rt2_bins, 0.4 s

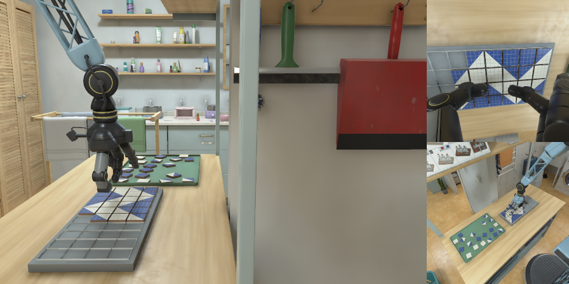R 677 50 80, 0 10 -99, -4 99 10, 39, tips 0 -32 158, 30 121 161, 0 30 160, -30 125 157. Camera 1041 -839 364, -10 98 -18, 99 10 0

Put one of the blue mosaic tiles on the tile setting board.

0 123 201 130 125 128 107 190 128 128 128 128 129 128 128 128 128 128 128 128
